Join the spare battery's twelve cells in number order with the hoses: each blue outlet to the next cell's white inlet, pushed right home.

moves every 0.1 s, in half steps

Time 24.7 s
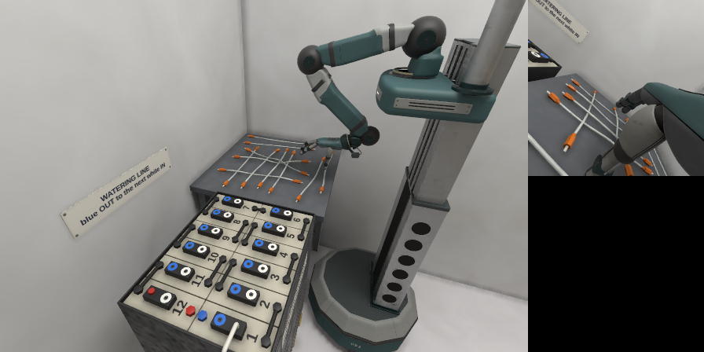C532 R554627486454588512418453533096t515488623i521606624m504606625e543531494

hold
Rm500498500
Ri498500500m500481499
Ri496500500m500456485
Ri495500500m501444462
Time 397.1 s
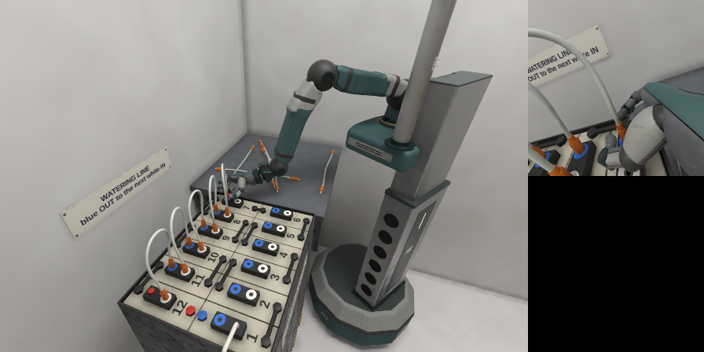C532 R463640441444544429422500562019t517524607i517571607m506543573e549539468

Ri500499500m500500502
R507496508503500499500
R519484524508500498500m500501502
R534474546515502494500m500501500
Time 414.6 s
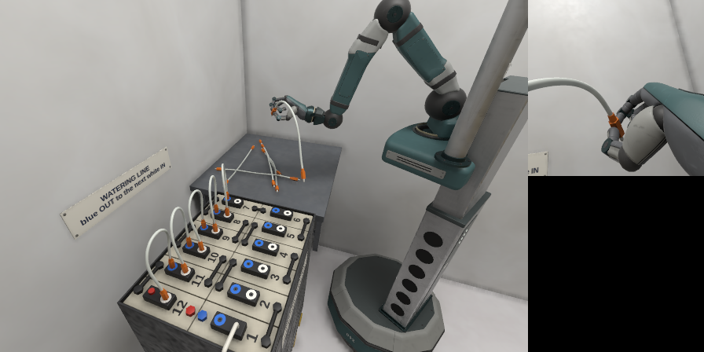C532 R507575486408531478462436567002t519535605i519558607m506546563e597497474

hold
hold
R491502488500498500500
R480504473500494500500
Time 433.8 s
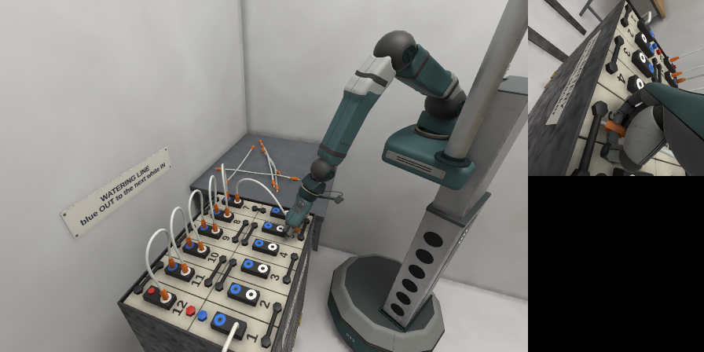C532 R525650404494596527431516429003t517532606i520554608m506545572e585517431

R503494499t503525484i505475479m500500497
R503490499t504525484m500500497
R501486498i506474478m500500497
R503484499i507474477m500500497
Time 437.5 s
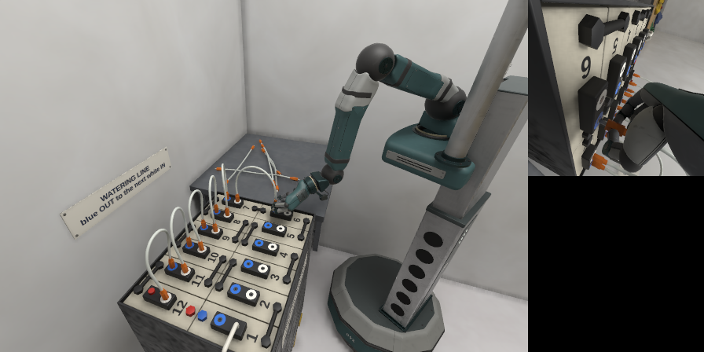C532 R508640427420547537458501409001t517534606i519555609m506545563e578525439

R500508500
hold
R502504501500500500500
hold
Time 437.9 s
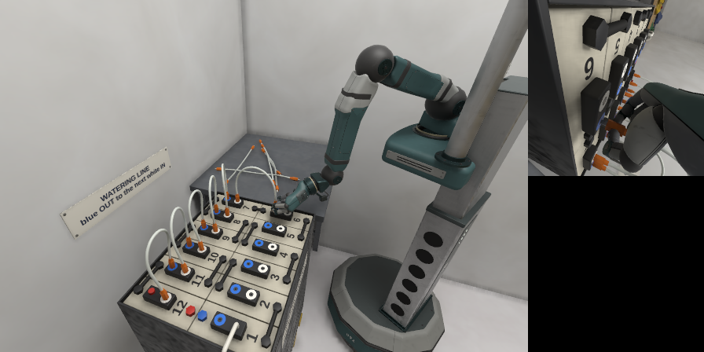C532 R508641427420546537458501409001t517534606i518555609m506545563e577526439

hold
R502506501
R502510501
R504514502
R504518502
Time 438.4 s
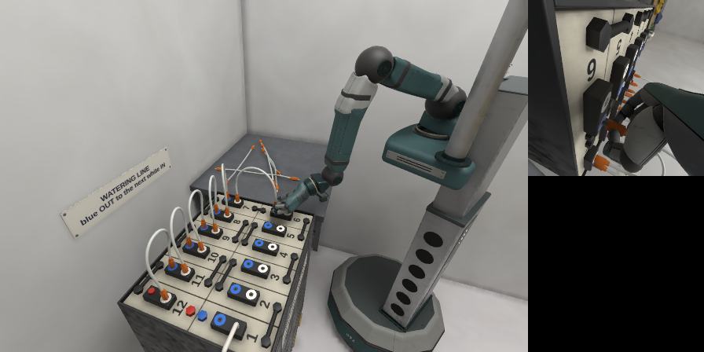C532 R508642427420546537458501409001t516534606i518555609m506545563e577527439

R505518503
R507520504
R507524504t505522486i507473475
R507526504t506523484i507473478
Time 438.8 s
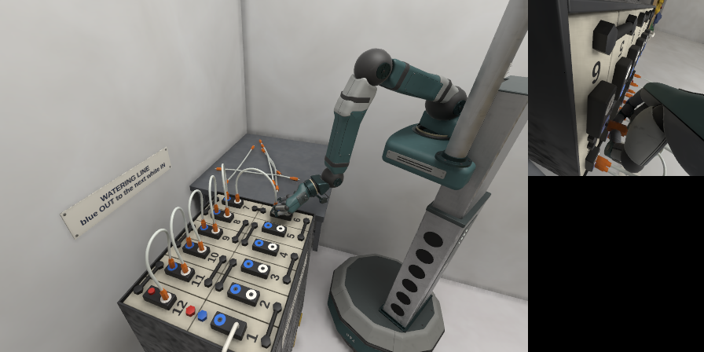C532 R508643427419546537458500409000t515535606i518556609m506545563e576528439

R507528504
R505526503
hold
hold
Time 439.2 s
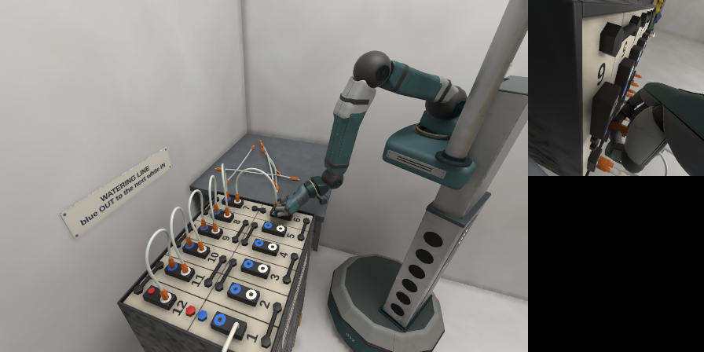C532 R508644427419546537458500409000t514535606i518556609m506545563e576530439

hold
R504512502
R500502500
R499502502
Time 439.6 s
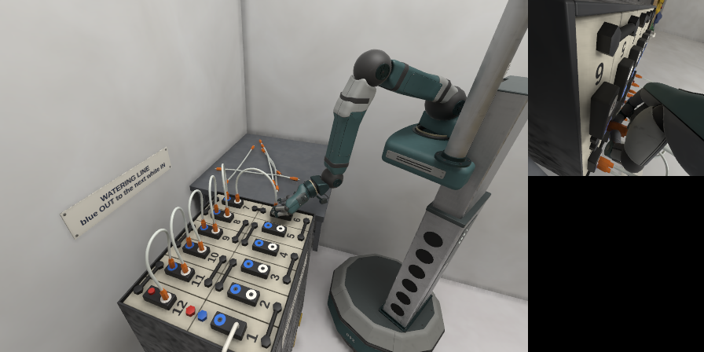C532 R508644427420547537458500409001t515535606i518556609m506545563e576529439

hold
hold
R500500500500500500500
hold
hold
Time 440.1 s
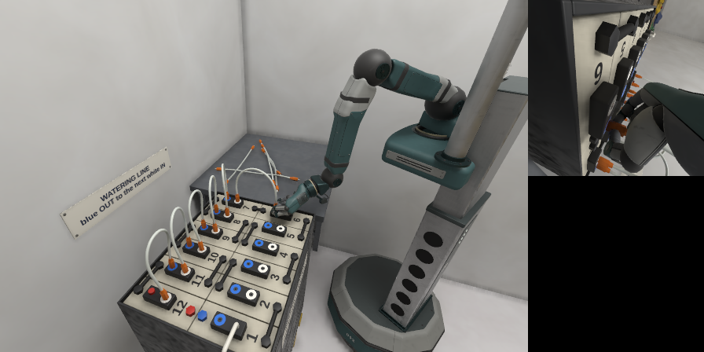C532 R508643427420547537458500409001t516534606i518556609m506545563e577528439

hold
R500504500t503515491i504482488
R503502499t501503499i501496499
R515492492501498494500t500498500i500501500
R529478484500496487500t500496499i499503499
R543452475500496479500t500493498i499509497m500500502
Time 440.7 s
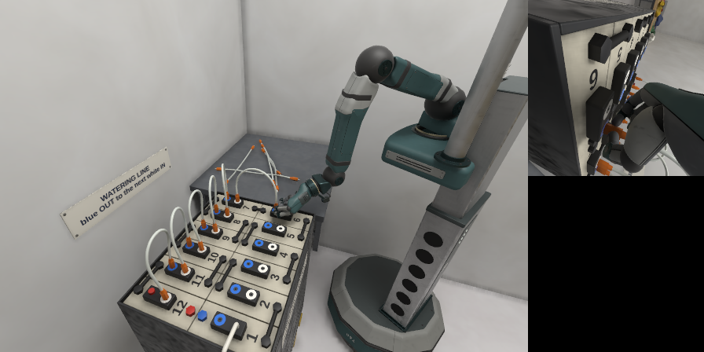C532 R511642425421550536460503409004t516532607i518557610m506545563e578525438

R548430471500496475500t500487498i498515498m500499506
R542416473500498470500t501493500i499511499m500498507
R530410473501500469500m500499507
R521406473502500467500t501501501m500500506
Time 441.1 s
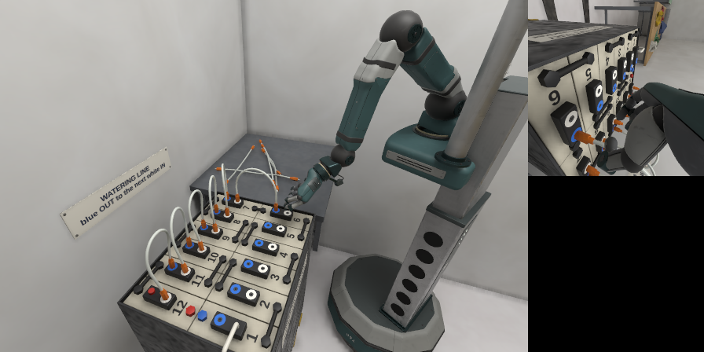C532 R519627419431564535463510408019t516522606i517570608m506543570e592504438

R518404471502502467500
R515404472501502469500
R514408474502502471500t500501500m500500501
R513422475503502477500
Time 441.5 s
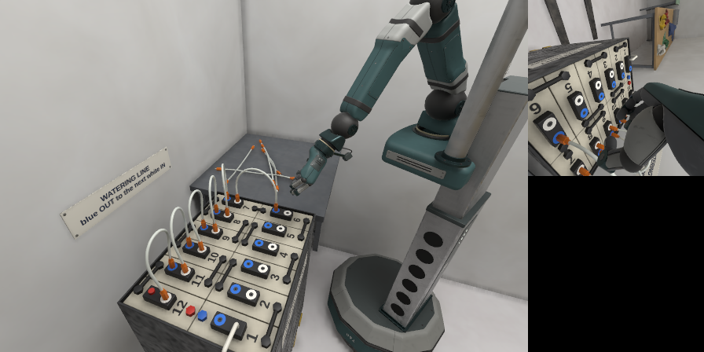C532 R523608414447577536465519408019t517523607i517570608m506543574e608490442

R513440480503500481500
R508466489501500489500
R503488495500500496500
hold
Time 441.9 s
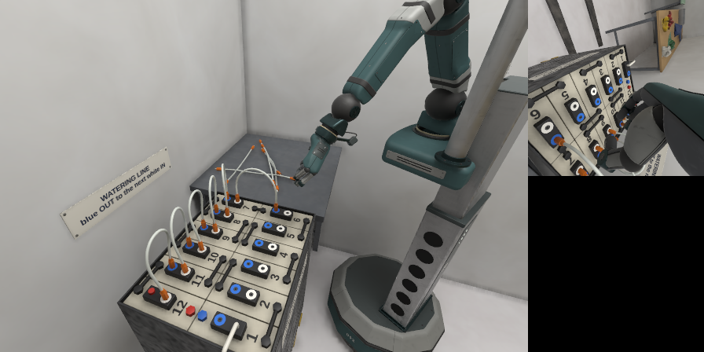C532 R526600411454580538466523409018t517524607i517570608m506543574e613486443

hold
R500500500
hold
hold
R499500502
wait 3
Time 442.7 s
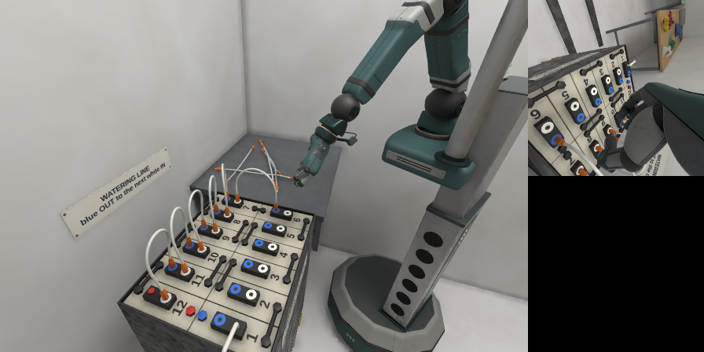C532 R525600411454580538466524409018t517524607i517570608m506543574e613486443

B500500497
B502500488
B504500474
R498500504 B505500460
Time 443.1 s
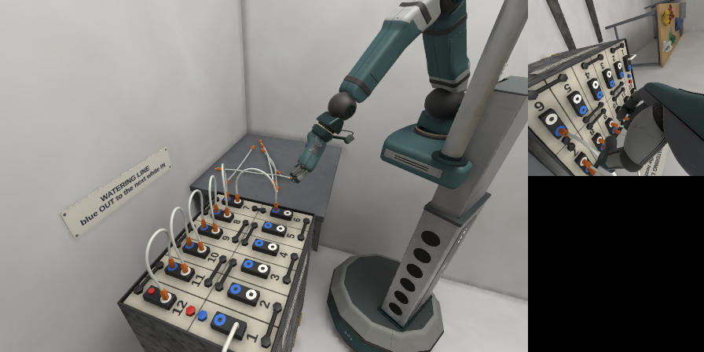C532 R523600418456580540462524411018t517524607i517570608m506543574e612486445

B506500449
R502500501500500500500 B508500439
R502500501 B510499430
B510499424
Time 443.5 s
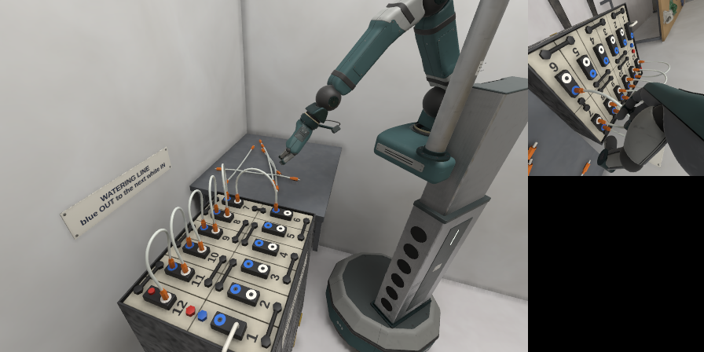C532 R518600447464580547447524419018t517524607i517570608m506543574e611486456

B511499420
R502500501 B511499421
B511499421
B509499425
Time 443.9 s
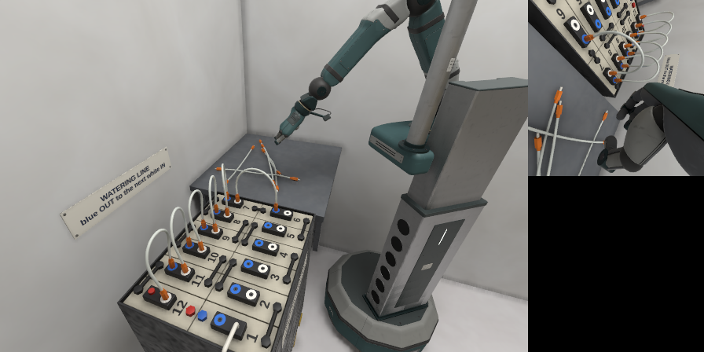C532 R519600484475580554430524433018t517524607i517570608m506543574e612486471

B509499431
B508499440
B507500451
R500500500 B505500462
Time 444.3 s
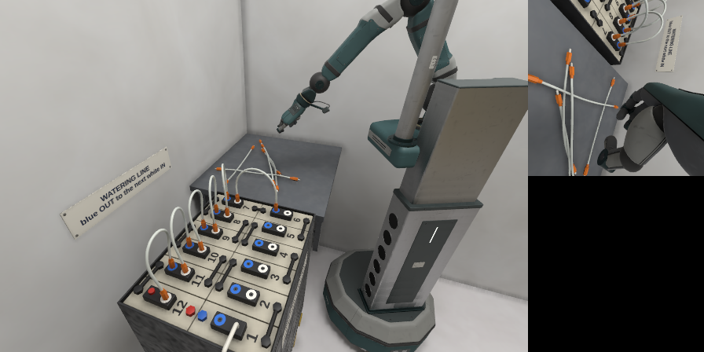C532 R525600509485580558420524445018t517524607i517570608m506543574e615486483

R499498497 B503500475
R499498497 B501500488
R499500497
hold
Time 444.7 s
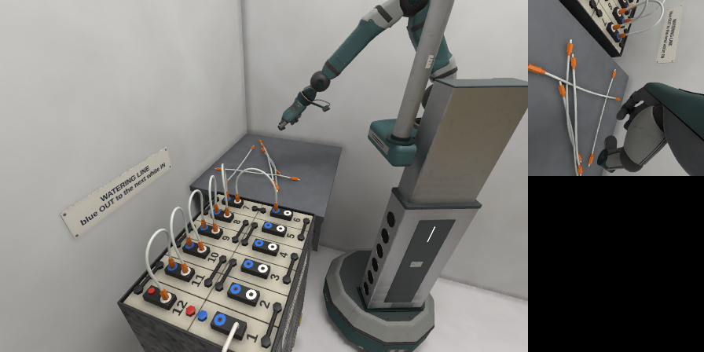C532 R527600513486580558418524448018t517524607i517570608m506543574e616486486

hold
hold
R493510521499504502500t500503500i500497500
R483524543500508504500t501505498i501495498m500500499
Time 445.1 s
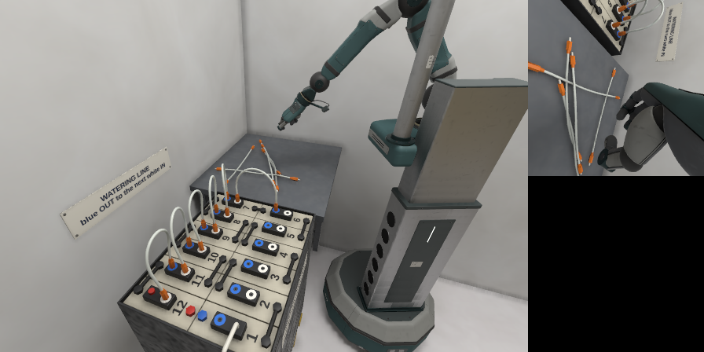C532 R526602516487580558417523450016t517525607i517569608m506543574e615487486

R472536569501514507500t500502500i500498500m500500501
R467544587501516507500t501506498i501493498m500500499
R464546596502518508500t500498501i500500501m500500501
R462546600503516511500t500499501i500501501
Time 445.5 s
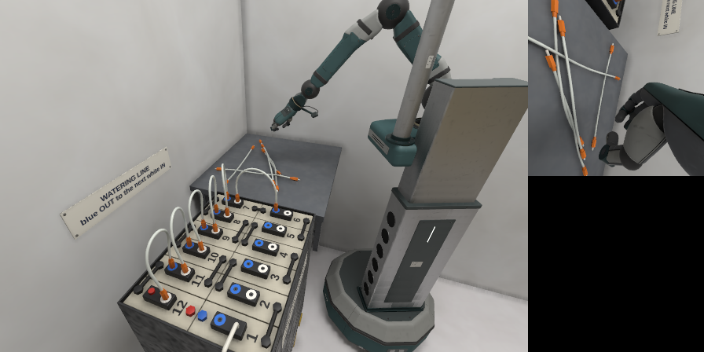C532 R519611533490579560411519459011t517528606i518565607m506543574e606495494

R461546602503516511500t500497501
R461546602503516511500
R463546603503516511500i500501500
R463546601503514511500
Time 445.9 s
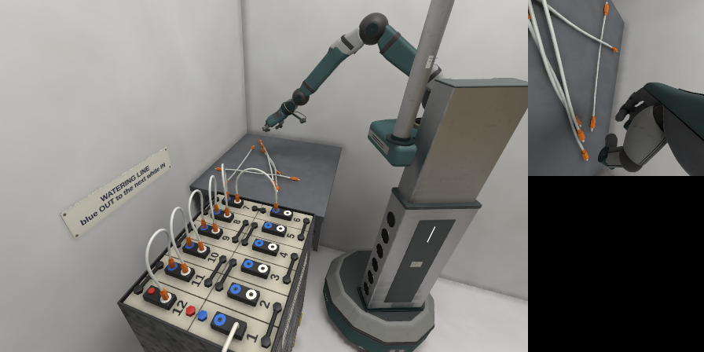C532 R511620554491578562405513470014t517526606i517567608m506543574e597507504

R462544600503514511500
R462546600504514509500
R462548600504512509500
R463550598504512509500
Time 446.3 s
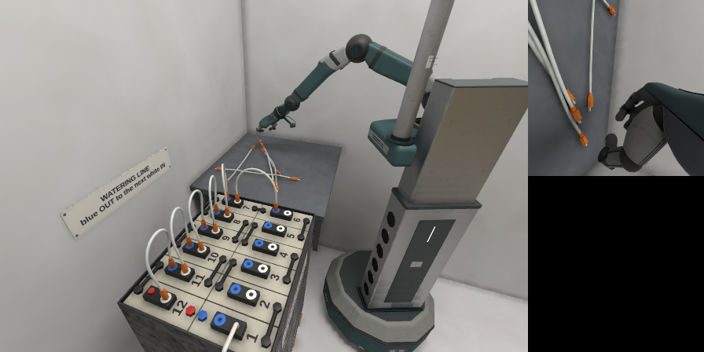C532 R503630574492576564403508479014t517526606i517568608m506543574e591524514

R462552595505512512500
R464554592505510512500
R470554577504508509500
R477552563503506506500
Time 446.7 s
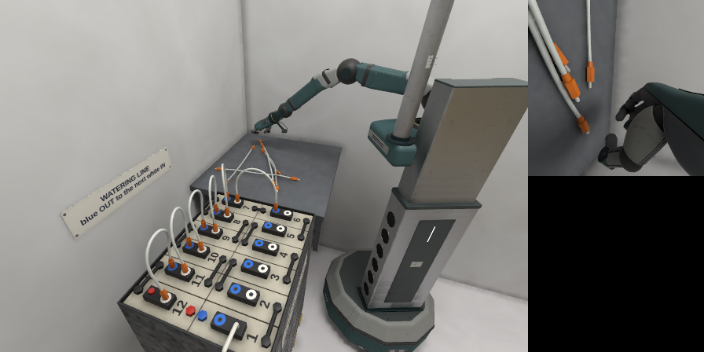C532 R497641592493574566401502486014t517526606i517568608m506543574e588545522

R483542539503504506500
R491532520
R496516507
hold
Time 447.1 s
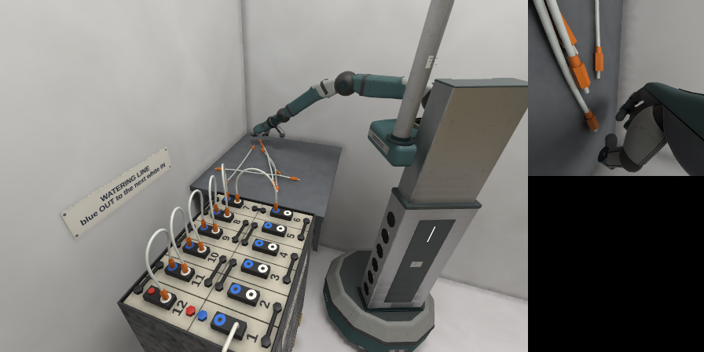C532 R495647596492573567401500488014t517526606i517568608m506543574e588558524

R500500500
hold
R500502500
R500516496
R501532494
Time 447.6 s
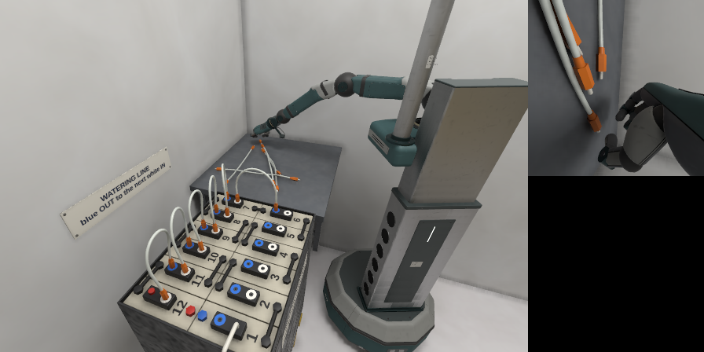C532 R495649595492573567401500488014t517526606i517568608m506543574e588559524

R501538494
R500536496
R499526497
R500518500
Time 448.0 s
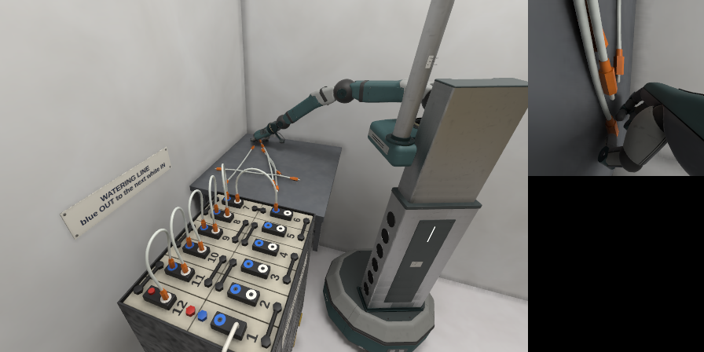C532 R495655595492573567401500487014t517526606i517568608m506543574e588565524

R500508500
hold
hold
Rt500505500i500495500
hold
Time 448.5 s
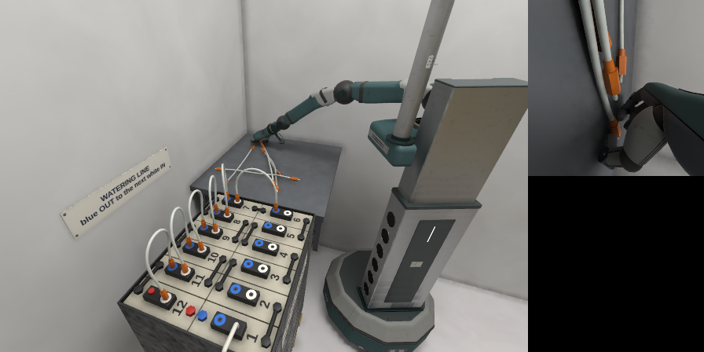C532 R495656595492573567401500487013t517527606i517567608m506543574e588566524

Ri500495500
Ri501495500
Ri501495500
Rt501502500i501495500
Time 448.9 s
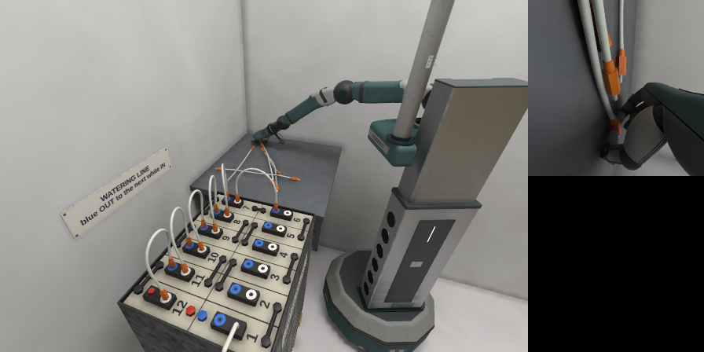C532 R495656595492573567401500487006t517531607i518561608m506543574e588566524

Rt500503500i500497500
R502502501t501508496i501491495m500500498
Rt502518489i503483488m500500497
Rt504525483i506477481m500500497
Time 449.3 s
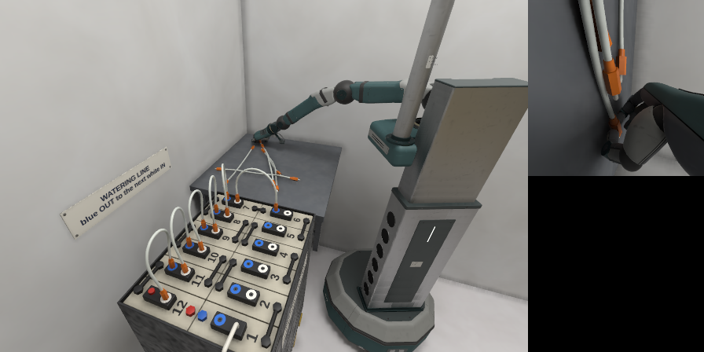C532 R495656595492573567401500487002t518534606i518558607m507543573e588566524

R500498500t503522486i505479485m500500497
R500492500t503522487i505477484m500500497
R499484502t502519490i504480487m500500497
R502480501t501515492i504483489m500500497
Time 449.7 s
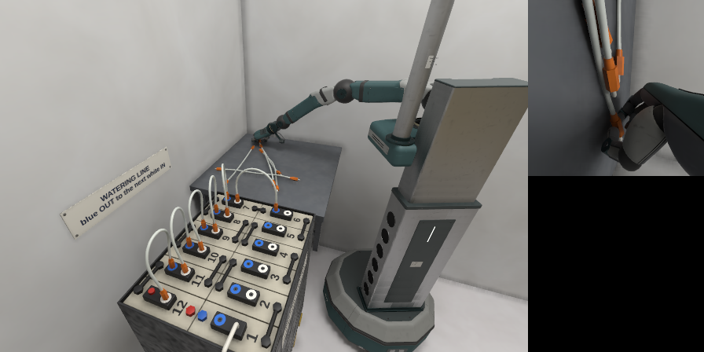C532 R495655595492573567401500487000t519536605i518558608m507543569e588565524

R502484501t500511494i503486492m500500497
Rt500509495i503488493m500500497
Rm500500497
hold
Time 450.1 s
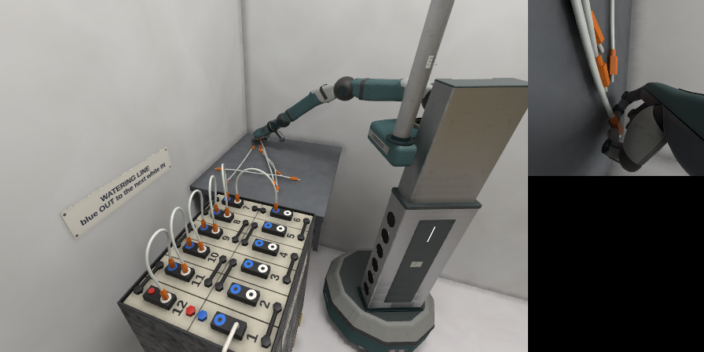C532 R495653595492573567401500487000t518535605i526557608m507543565e588563524

Rm500501498
R500494500500502504500
R500486500497506510500
R500474500491512516500
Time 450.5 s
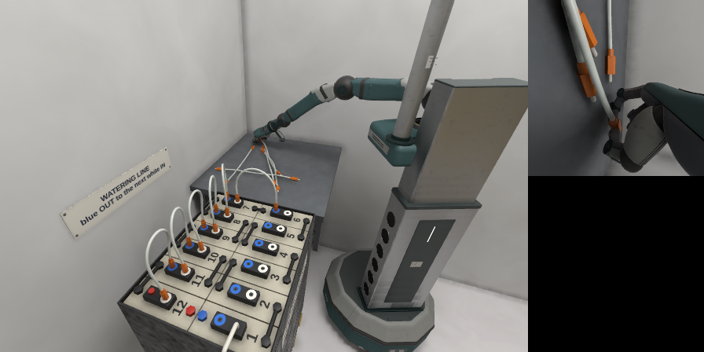C532 R495652595490574567401497489000t517535605i527556607m507544564e588561524

R503464499488516523500t504510495i494490493m500501499
R503458499485520528500t504511494i494488492
R501458498484520530500
R500458496483518532500
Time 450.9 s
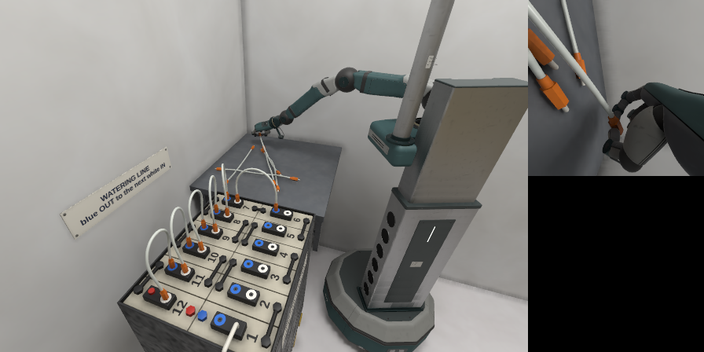C532 R495644594485578561402478503002t518535605i521558608m507545563e589553524

R501460494483518532500t503510495i500488492
R503460495483516532500i502489493
R503462495483514532500
R502464492483514532500
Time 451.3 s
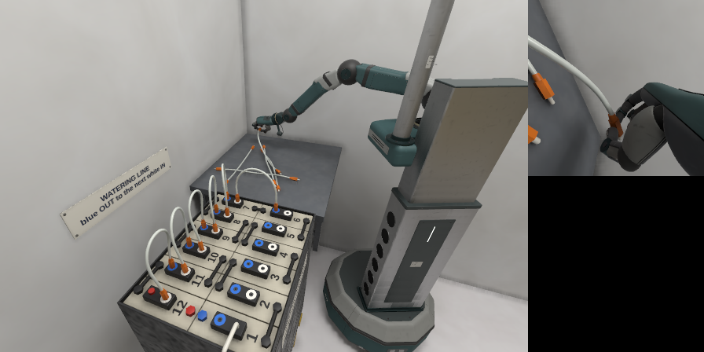C532 R495636593473580554411458518002t520534606i520557608m507545563e590546524

R503464490483512532500
R503462490482512533500
R505466491480512532500
R502466492480510532500
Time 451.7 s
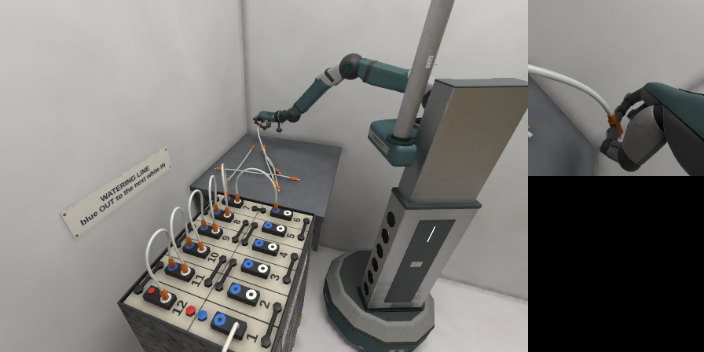C532 R495628590459579546425442532002t520534606i521557608m507545563e590540524

R502466492480510532500
R503464490482508533500
R505466491482508533500
R503466490479506534500t501512494i500487492
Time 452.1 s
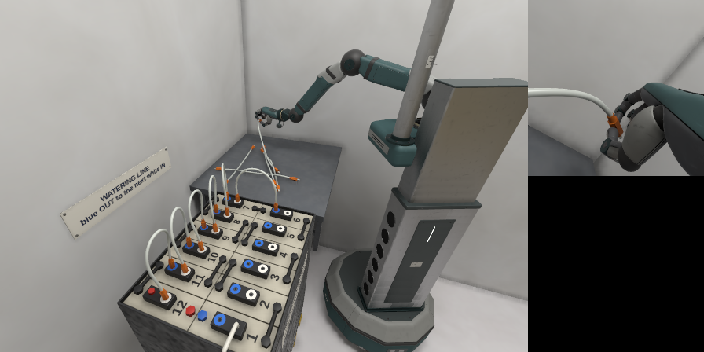C532 R495621588444573539442432544002t520534606i521557608m507545563e591537523

R502466492479506534500t502515492i501485489
R504460488480504532500t503517491i502482488
R507454483480502532500t503520488i504481486
R507438474480500532500t502522487i505479485
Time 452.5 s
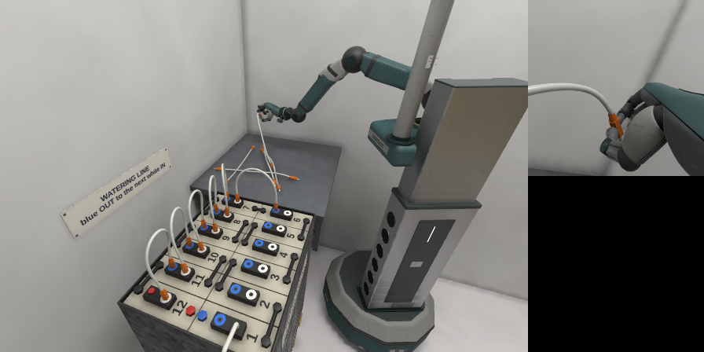C532 R495613585429563531460427556002t521535605i519557607m507545563e592534523

R510422465482498533500t502524485i506478483
R512408457485496528500i506477482
R515404451487496520500
R516404445490494515500
